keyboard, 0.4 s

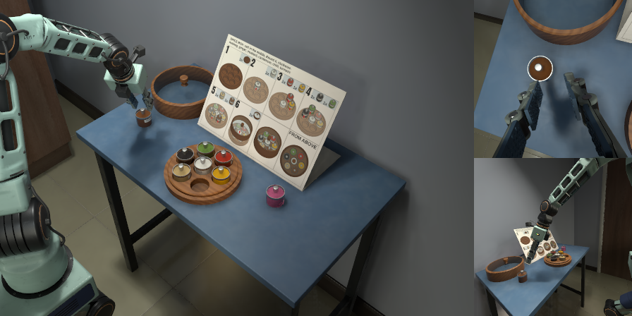R -284 928 1160, 9 91 41, 98 0 -20, 36. Base. Camera 1053, 0 71 71, 100 0 0

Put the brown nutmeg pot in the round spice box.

> a14 f16 w34
